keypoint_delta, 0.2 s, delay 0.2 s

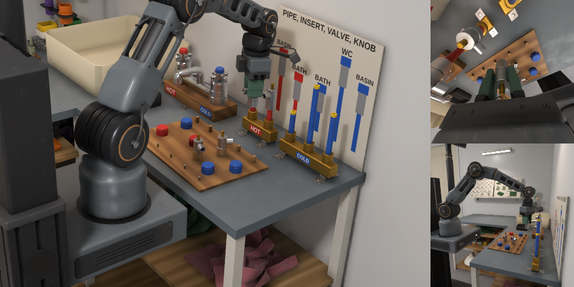R 134 725 1617, -1 100 0, 21 1 -98, 24. Base. Camera 1667, 2 48 88, 100 -5 0

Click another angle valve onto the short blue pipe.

R589484487492501484510501517 B500500500
